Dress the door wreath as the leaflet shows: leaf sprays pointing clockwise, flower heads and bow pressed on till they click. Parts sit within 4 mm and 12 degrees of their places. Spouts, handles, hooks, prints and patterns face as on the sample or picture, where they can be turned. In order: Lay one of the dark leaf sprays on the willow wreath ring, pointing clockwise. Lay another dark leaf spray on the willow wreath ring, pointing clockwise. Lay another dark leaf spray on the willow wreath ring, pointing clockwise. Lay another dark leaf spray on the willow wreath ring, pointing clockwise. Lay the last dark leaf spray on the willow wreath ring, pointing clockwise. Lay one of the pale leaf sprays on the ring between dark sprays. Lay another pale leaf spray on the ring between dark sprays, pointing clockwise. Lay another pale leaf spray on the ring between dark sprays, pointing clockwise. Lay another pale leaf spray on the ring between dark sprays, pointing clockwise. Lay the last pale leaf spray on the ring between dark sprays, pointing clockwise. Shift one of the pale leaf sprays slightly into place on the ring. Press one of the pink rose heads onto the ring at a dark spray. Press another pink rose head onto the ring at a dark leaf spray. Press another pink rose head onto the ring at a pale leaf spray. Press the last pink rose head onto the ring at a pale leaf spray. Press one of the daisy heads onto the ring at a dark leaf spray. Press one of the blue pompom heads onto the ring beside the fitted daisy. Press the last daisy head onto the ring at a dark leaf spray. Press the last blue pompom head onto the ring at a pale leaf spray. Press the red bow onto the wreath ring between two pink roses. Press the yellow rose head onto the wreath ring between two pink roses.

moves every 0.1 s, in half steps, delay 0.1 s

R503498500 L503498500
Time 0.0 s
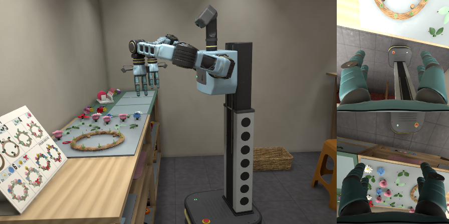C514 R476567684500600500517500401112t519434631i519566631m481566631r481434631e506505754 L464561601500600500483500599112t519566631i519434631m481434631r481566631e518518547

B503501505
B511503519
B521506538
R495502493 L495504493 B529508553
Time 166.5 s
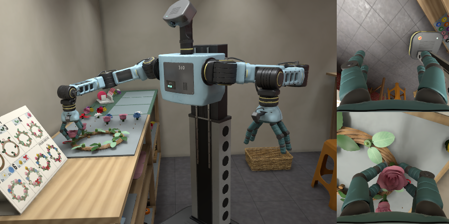C514 R377610583497600507402498481025t519480631i519520631m481520630r481480631e414552647 L579589472500600500432500573112t519566631i519434631m481434631r481566631e627541532

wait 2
R500500503
hold
R501498501t500497500i500503500m500503500r500497500
Rt500487500i500513500m500513500r500487500
Ri500513500
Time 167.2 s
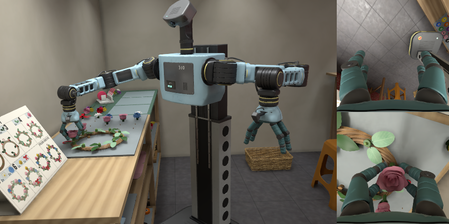C514 R377611583497600507402498481027t519478631i519521631m481522630r481478631e414552647 L579589472500600500432500573112t519566631i519434631m481434631r481566631e627541532

hold
Rm500505500
hold
hold
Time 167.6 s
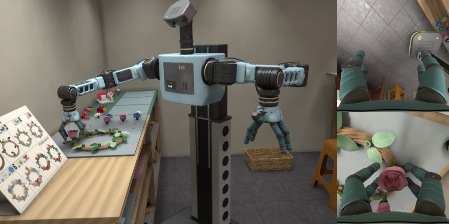C514 R377610583497600507402498481052t519466631i519534631m481534631r481466631e414552647 L579589472500600500432500573112t519566631i519434631m481434631r481566631e627541532

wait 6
R501496501500504500500
R501492501501508499500
R501484501503516500500
R500476500504522498500
R500472500504526498500
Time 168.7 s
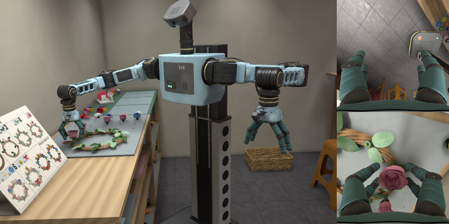C514 R377609583497600508401499484052t519466631i519534631m481534631r481466631e414552647 L579589472500600500432500573112t519566631i519434631m481434631r481566631e627541532

R500472500505526497500t500502500i500498500m500498500r500502500
R501478501504522498500t500512500i500488500m500488500r500512500
R500484500503516500500
R501490501t500505500i500496500m500495500r500504500
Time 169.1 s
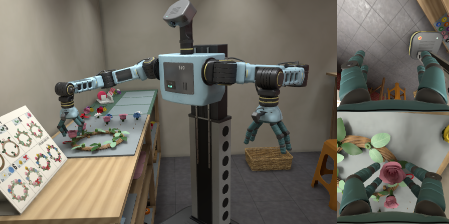C514 R377605583500599510400500498047t519468631i519532631m481532631r481468631e413551645 L579589472500600500432500573112t519566631i519434631m481434631r481566631e627541532

Rt500502499i500495499m500495499r500505499
Ri500495499
Rt500504499i500493499m500495499r500506499
Ri500494499
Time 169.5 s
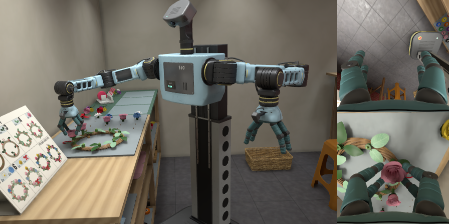C514 R377604583500599511400500502036t519475631i519526631m481525631r481474631e413551644 L579589472500600500432500573112t519566631i519434631m481434631r481566631e627541532

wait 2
R500502503i500494499
R499504501t499504499i500492498m500494499r500507498
R499506501
R499506501
Rr500507499
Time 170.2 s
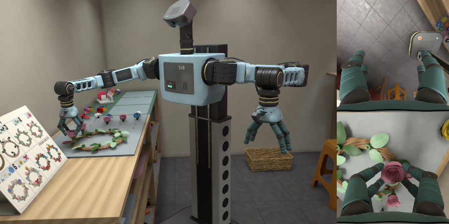C514 R377605583500599511400500502034t519475630i519526631m481525631r481475631e413551644 L579589472500600500432500573112t519566631i519434631m481434631r481566631e627541532

R500504503m500494499
hold
hold
hold
R501502501
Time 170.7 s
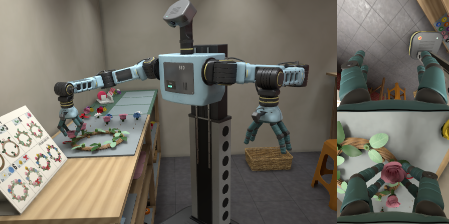C514 R377605583500599511400500502034t518475630i519526631m481525631r481475631e413551644 L579589472500600500432500573112t519566631i519434631m481434631r481566631e627541532

R501504501
Rt500505499i500492498
Ri500490498m500492498r500508498
Rt500506499i500489498m500491498r500509498
Rr500510498
hold
Ri500489497
hold
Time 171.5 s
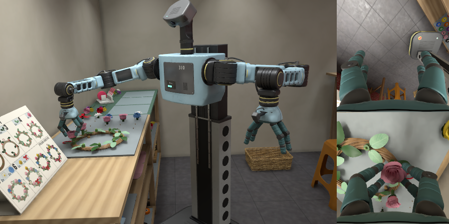C514 R377606583500599511400500502033t519476631i519525631m481524631r481476631e413551644 L579589472500600500432500573112t519566631i519434631m481434631r481566631e627541532

hold
Rt500511497i500482494m500484495r500517494
R500502503t500518494i500473489m500475490r500527489
R500504503i499471488m499474489r499528488
R500504503t500518494
R500506503
R500508503
R500510503
